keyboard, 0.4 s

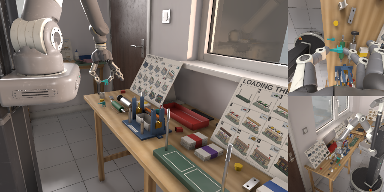R -227 297 1162, 4 100 2, 89 -5 46, 38, tips 0 -32 176, 30 100 174, 0 29 178, -30 100 173. Base. Camera 463, 0 32 95, 100 -2 0

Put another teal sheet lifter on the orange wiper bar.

> d88 r11 s27 q1 x15
